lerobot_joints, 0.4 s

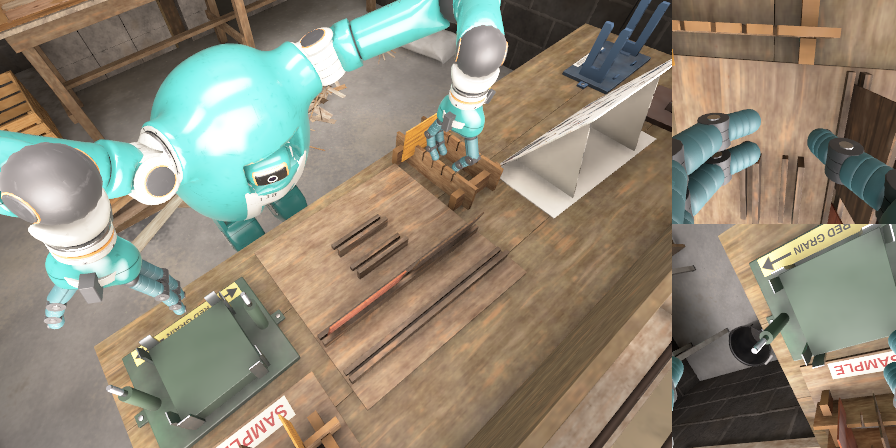R joints 34 138 12 103 -51 107 143, 349 -399 289, -11 -26 -96, 46 84 -28, 126, tips 0 -75 146, 12 74 147, -12 74 147. L joints 128 75 -77 103 -66 101 51, 469 212 185, -5 2 -100, 99 -14 -5, 30, tips 0 24 145, 12 -23 147, -12 -23 147. Torso joints 392. Base. Camera 714 -305 742, -44 36 -82, 71 70 -7
{"right_j1.pos": 33.6, "right_j2.pos": 138.0, "right_j3.pos": 11.9, "right_j4.pos": 103.2, "right_j5.pos": -51.1, "right_j6.pos": 107.3, "right_j7.pos": 143.5, "right_grip.pos": 100, "right_thumb_x.pos": 0.0, "right_thumb_y.pos": -74.9, "right_thumb_z.pos": 145.6, "right_index_x.pos": 11.5, "right_index_y.pos": 73.6, "right_index_z.pos": 146.7, "right_middle_x.pos": -11.5, "right_middle_y.pos": 73.6, "right_middle_z.pos": 146.7, "left_j1.pos": 128.0, "left_j2.pos": 75.2, "left_j3.pos": -77.1, "left_j4.pos": 103.4, "left_j5.pos": -66.0, "left_j6.pos": 100.8, "left_j7.pos": 50.5, "left_grip.pos": 24, "left_thumb_x.pos": 0.0, "left_thumb_y.pos": 23.9, "left_thumb_z.pos": 145.5, "left_index_x.pos": 11.5, "left_index_y.pos": -22.8, "left_index_z.pos": 146.8, "left_middle_x.pos": -11.5, "left_middle_y.pos": -23.0, "left_middle_z.pos": 146.6, "t1.pos": 392.0, "forward.pos": 0.0, "left.pos": 0.0, "turn_left.pos": 0.0}

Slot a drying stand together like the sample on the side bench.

{"right_j1.pos": 33.6, "right_j2.pos": 137.9, "right_j3.pos": 11.9, "right_j4.pos": 103.2, "right_j5.pos": -51.1, "right_j6.pos": 107.3, "right_j7.pos": 143.5, "right_grip.pos": 100, "right_thumb_x.pos": 0.0, "right_thumb_y.pos": -74.9, "right_thumb_z.pos": 145.6, "right_index_x.pos": 11.5, "right_index_y.pos": 73.6, "right_index_z.pos": 146.7, "right_middle_x.pos": -11.5, "right_middle_y.pos": 73.6, "right_middle_z.pos": 146.8, "left_j1.pos": 127.3, "left_j2.pos": 60.0, "left_j3.pos": -78.1, "left_j4.pos": 88.2, "left_j5.pos": -71.5, "left_j6.pos": 98.5, "left_j7.pos": 49.1, "left_grip.pos": 23, "left_thumb_x.pos": 0.0, "left_thumb_y.pos": 23.4, "left_thumb_z.pos": 145.8, "left_index_x.pos": 11.5, "left_index_y.pos": -22.5, "left_index_z.pos": 146.8, "left_middle_x.pos": -11.5, "left_middle_y.pos": -22.6, "left_middle_z.pos": 146.5, "t1.pos": 391.9, "forward.pos": -0.1, "left.pos": 0.2, "turn_left.pos": 0.0}
